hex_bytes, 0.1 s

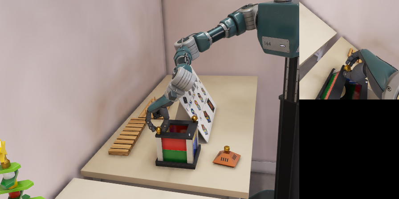R -13 551 1101, 0 100 -1, -96 0 29, 23, tips 16 28 125, 24 66 125, 6 66 125, -10 41 56, -22 42 51. Base. Camera 714, -3 36 93, 100 9 0

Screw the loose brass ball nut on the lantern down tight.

8008008008057FA546AE07FF7F57F48008008008008008008007F380D7F780A81C800800800
